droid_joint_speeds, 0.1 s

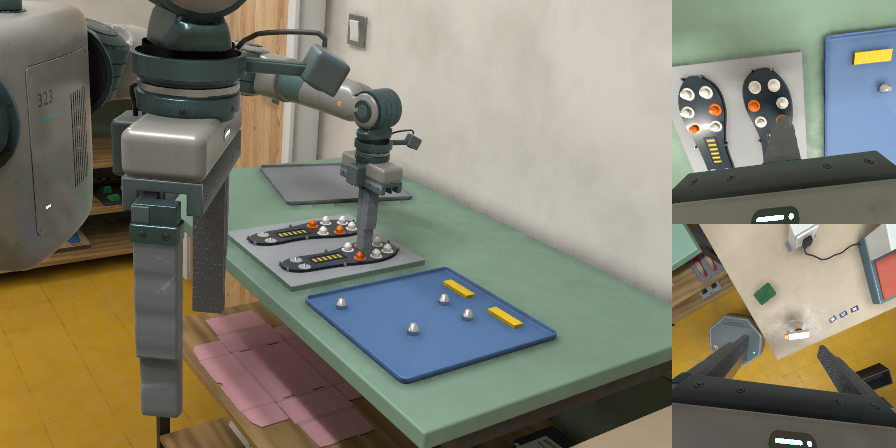R joints 4 125 3 123 -56 78 -152, 394 -455 321, 0 0 -100, 0 -100 0, 128. L joints 70 68 -77 110 -99 88 -101, 526 425 50, 0 0 -100, 61 -79 -1, 0. Torso joints 721. Base. Camera 503 -920 595, -2 93 -36, 100 5 7

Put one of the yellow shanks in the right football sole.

[-0.01, 0.01, 0.01, 0.00, 0.00, 0.00, 0.00, 0.00, 0.12, -0.45, -0.02, -0.51, -0.03, 0.07, 1.49, 1.00, 0.000, 0.000, 0.000, 0.00]
